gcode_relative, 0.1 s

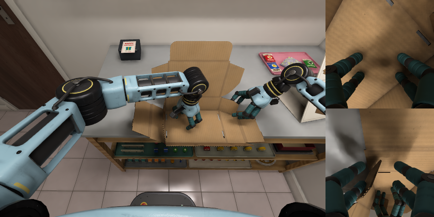R 472 -307 846, 1 51 -86, -100 0 -1, 45, tips 19 -30 131, 19 31 131, -19 30 131, -19 -32 131. L 439 -94 817, 0 0 -100, 76 65 0, 54, tips 19 36 131, 19 -35 131, -19 -35 131, -19 36 131. Base. Head 1 55. Camera 122 -1 1343, 58 1 -82, 1 -100 0

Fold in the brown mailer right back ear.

T1 G91 G1 X-5.3 Y13.0 Z1.6 A-2.3 B0.1 C0.1 S45.4
T2 G91 G1 X-0.3 Y0.6 Z-0.1 A0.0 B0.0 C0.0 S57.2
T2 M100 (ring) 0.0 -1.0 0.2
